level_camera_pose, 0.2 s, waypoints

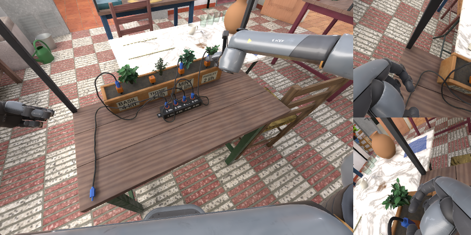R 161 387 643, -58 43 69, 82 31 49, 10, tips 15 27 107, 25 62 110, 6 45 65, -13 42 57. L -366 346 266, 79 56 26, 61 -65 -45, 13, tips 17 -26 108, 26 -67 108, 6 -44 75, -13 -40 66. Base. Camera 1330, 0 80 60, 100 0 0
R540597411442543569582531549010t500500500i500500500m500500500r500500500 L408586316579556526561435455013t500500500i500500500m500500500r500500500 B500500500

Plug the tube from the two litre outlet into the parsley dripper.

R543594407439544566580532551015t502497500i501506499m500498507r500498506 L411589311572566523569436467014i500499500
